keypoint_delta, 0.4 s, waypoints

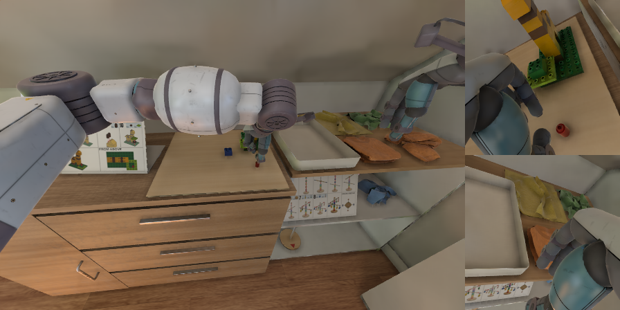R 409 176 359, 0 100 1, 45 -1 89, 45, tips 22 25 154, 30 91 155, 6 91 155. L 80 336 449, 0 100 0, 31 0 -95, 9, tips 24 -37 133, 26 -79 135, 8 -54 93. Base. Camera 1247, 0 59 80, 100 0 0

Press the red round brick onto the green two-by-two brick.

R501500500501501504497501496t500500500i501500500m500500499 L510533507498500503501500495t500500499i500500500m499500500 B500500500
